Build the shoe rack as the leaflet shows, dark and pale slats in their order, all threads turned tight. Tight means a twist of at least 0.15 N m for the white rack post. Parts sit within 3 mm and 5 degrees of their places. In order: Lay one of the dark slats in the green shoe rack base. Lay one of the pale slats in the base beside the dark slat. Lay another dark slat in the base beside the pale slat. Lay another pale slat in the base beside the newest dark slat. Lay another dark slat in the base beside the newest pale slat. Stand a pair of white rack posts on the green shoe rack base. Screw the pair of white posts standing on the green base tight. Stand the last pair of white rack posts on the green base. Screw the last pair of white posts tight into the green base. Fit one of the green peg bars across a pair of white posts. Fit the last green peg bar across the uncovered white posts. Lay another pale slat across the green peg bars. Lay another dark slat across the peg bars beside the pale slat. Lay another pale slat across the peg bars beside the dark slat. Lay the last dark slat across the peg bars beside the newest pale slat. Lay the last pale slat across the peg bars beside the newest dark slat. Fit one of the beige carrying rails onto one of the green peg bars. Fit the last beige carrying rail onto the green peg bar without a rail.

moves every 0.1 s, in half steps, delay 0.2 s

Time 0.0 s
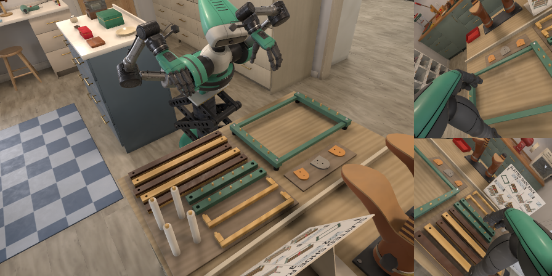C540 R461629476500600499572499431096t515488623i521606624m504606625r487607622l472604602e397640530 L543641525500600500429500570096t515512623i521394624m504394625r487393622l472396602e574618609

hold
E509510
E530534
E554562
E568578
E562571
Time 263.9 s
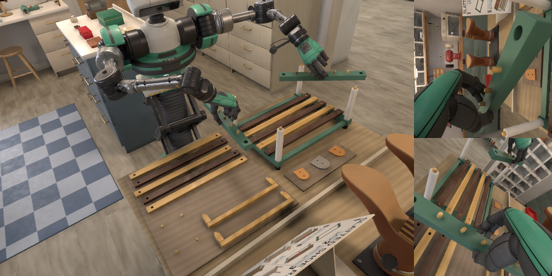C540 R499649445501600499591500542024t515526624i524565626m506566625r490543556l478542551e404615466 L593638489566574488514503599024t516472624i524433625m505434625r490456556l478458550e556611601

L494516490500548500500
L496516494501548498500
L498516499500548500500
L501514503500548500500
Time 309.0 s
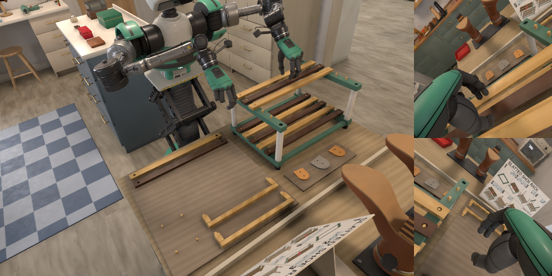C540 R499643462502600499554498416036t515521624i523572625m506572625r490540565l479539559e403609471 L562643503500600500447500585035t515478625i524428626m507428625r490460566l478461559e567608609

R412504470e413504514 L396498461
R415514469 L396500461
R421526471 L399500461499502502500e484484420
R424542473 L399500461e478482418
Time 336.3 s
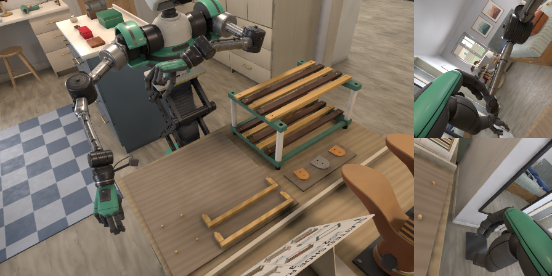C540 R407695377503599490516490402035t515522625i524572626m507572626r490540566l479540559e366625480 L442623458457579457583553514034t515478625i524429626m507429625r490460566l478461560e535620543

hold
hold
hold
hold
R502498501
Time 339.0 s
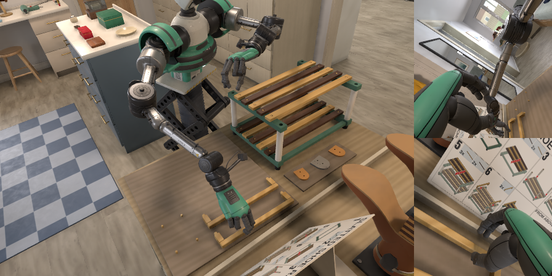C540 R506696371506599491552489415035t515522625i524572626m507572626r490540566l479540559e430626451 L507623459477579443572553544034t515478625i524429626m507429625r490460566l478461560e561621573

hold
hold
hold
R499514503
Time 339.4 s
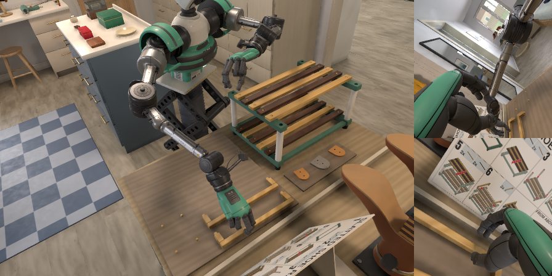C540 R506696371506599491552489415035t515522625i524572626m507572626r490540566l479540559e430626451 L508624459477579443572553544034t515478625i524429626m507429625r490460566l478461560e561621573

R502528506499500503500
R502534506
R499530503
R500522500
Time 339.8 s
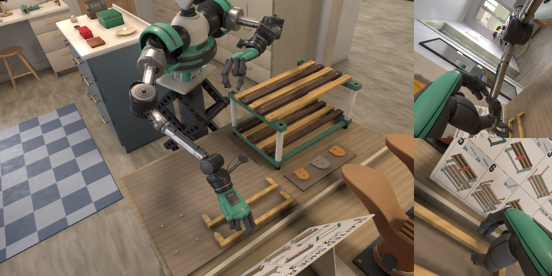C540 R506700372505599491552490415035t515522625i524572626m507572626r490540566l479540559e431627451 L508624459477579443572553544034t515478625i524429626m507429625r490460566l478461560e561621573

R500514500
hold
hold
hold
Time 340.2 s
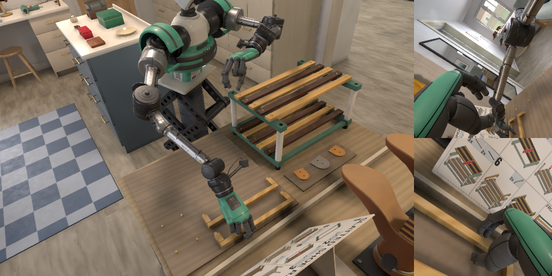C540 R506704372505599491552490415035t515522625i524572626m507572626r490540566l479540559e433629452 L508623459477579443572553544034t515478625i524429626m507429625r490460566l478461560e561621573

Rt500507500i500494500m499494500 Lt500501500i500499500m500499500
hold
Rt500507500i500494500m500494500
Rt500506499i500493499m500494499
Rt500506499i500494499m500494499
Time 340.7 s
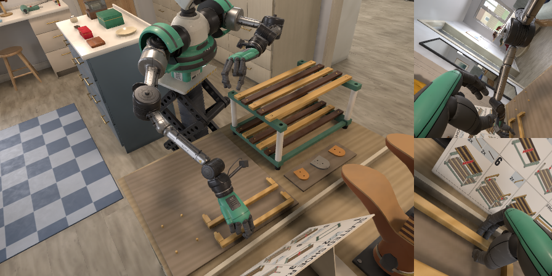C540 R506704372505599491552490415024t515528625i524567626m506567626r490540566l479540559e433629452 L508624459477579443572553544035t515478625i524428626m507428625r490460566l478461560e561621573

Rt500506500i500494500m500495500
Rt500499500i500500501m500496500
Rt500504498i499498499m500499499
Rt501515495i499494497m500495497r500500498l500500498
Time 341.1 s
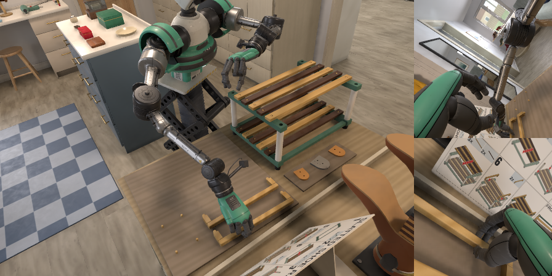C540 R506704372505599491552490415013t515532625i524561626m506561626r490540566l479540559e433629452 L508623459477579443572553544035t515478625i524428626m507428625r490460566l478461560e561621573

Rt502524491i498490496m499491495r500500497
R500494500t503524490i498489496m499489495l501500497
R500482500t503524491i498488496r500500497 L500500500
R501462504499498498500t503523491r500500497l501501498 L500504500
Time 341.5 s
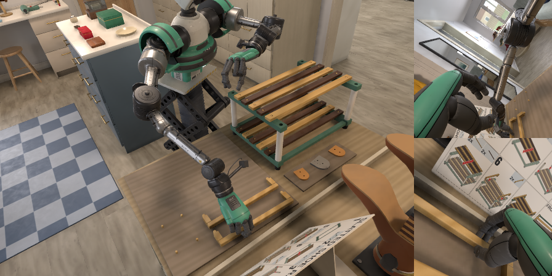C540 R506704372505599491552490415011t515535624i523561625m506560625r490540564l478540557e433629452 L508624459477579443572553544035t515478625i524428626m507428625r490460566l478461560e561621573

R501446512498492494500r500500497l500500498 L500506500
R501438526498484487500m500489495r500500497l500500498 L500506500
R500434543497474481500 L498506501
R499436556495466474500r500501497l500501498 L498508501
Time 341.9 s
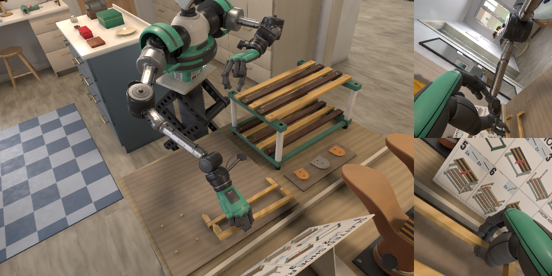C540 R507696374508599490555487418010t515535624i523561625m506560624r491540561l479540555e429627452 L508625459477579443572553544035t515478625i524428626m507428625r490460566l478461560e561621573

R500440562494460470500 L501508502
R502446561496460469500 L503508501
R502454554497466473500t502523491r499501499l500501499 L502506499
R502458547496470476500 L500504500
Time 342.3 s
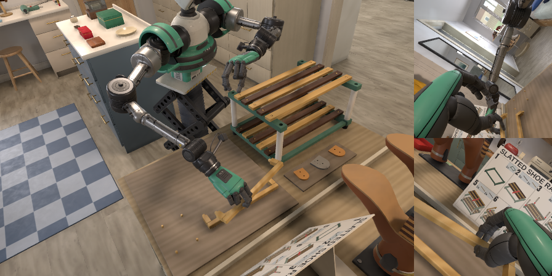C540 R508682386529595491571472435010t515535624i523561625m507560624r491541558l479541552e413621454 L508626459477579443572553544035t515478625i524428626m507428625r490460566l478461560e560622573

R501466538497474481500 L500504500
R501476526498482487500r500501499l500500499
R501484516501488490500
R502486513500490493500 L500500500
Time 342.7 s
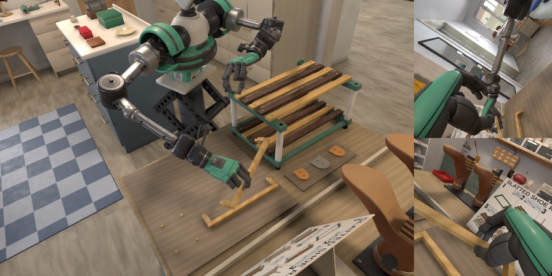C540 R509674395545589495577458452010t515535624i523560625m507560624r490541557l478542552e405618457 L508627459477579443572553544035t515478625i524428626m507428625r490460566l478461560e560623573

R502488513500492493500
R500488514500492493500 L500502500
R500488514498490494500
R501488512498490494500
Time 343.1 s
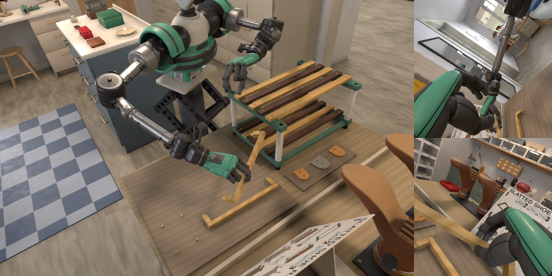C540 R509672398550587498578454457010t515535624i523560625m507560624r490542556l478542551e404618458 L508628459477579443572553544035t515478625i524428626m507428625r490460566l478461560e560623573

R502488513500492493500 L498500501
R502486513500492493500e495500503
R503486515500490493500e497508502 L501502502
R502488518499490491500e492526506 Le501504502
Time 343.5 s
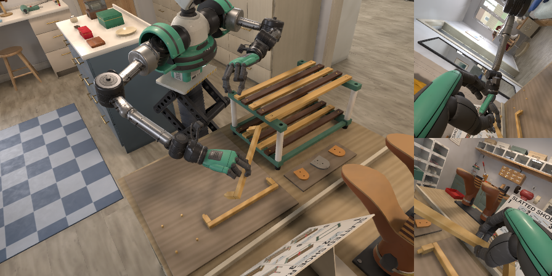C540 R510669401554584500578449463010t515535624i523560625m507560624r490542556l478542551e403617458 L508628459477579443572553544035t515478625i524428626m507428625r490460566l478461560e560623573

R501486516499490491500e488530511
R496484515498490489500e486526512
R490486514498490489500e490520507 L498502501
R494484513499490491500e493516504
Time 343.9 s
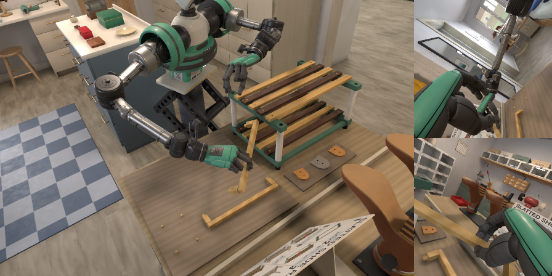C540 R511666404558581503578446469010t515535624i523560625m507560624r490542556l478542551e402620459 L508628459477579443572553544035t515478625i524428626m507428625r490460566l478461560e560624573

R503482515499490491500e494520506
R503484515499490491500e498520504 L500500500
R501484519499488491500e497524507
R502470535496476483500e499550513 L498504501
